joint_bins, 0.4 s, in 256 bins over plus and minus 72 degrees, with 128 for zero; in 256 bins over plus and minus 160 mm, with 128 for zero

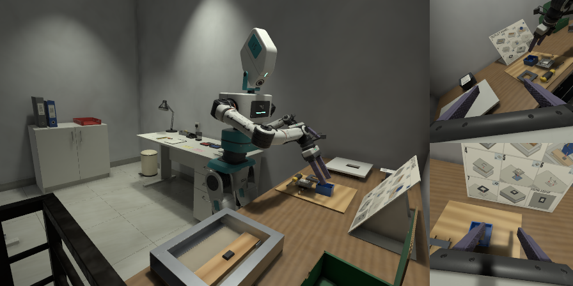R joints 72 13 -88 98 -142 85 82, 537 12 907, 57 4 -82, 7 -100 0, 92. L joints -40 16 68 135 -82 73 -60, 309 406 1014, 85 -32 -42, -45 -86 -23, 128. Torso joints 391. Base. Camera 797 -1096 1296, -65 72 -23, 73 68 4

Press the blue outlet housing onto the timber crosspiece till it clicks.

126 110 126 112 126 128 130 183 128 128 128 128 128 128 128 255 128 128 128 128
